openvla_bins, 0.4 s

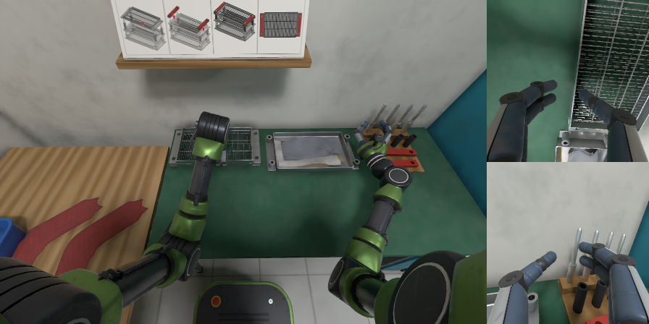R 485 -137 804, 33 -84 44, 90 15 -40, 33, tips 0 -26 145, 12 25 147, -12 25 146. L -78 -19 791, 0 58 82, 0 -82 58, 33, tips 0 26 146, 12 -24 146, -12 -25 147. Base. Head 0 55. Camera 1518, 0 -57 -82

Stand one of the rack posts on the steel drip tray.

142 126 137 124 103 161 68 128 128 128 128 128 128 128 128 128 128 128 128 128 128 128 68 128 128 128 128 128 128 128 128 128 128 128 128 128 128
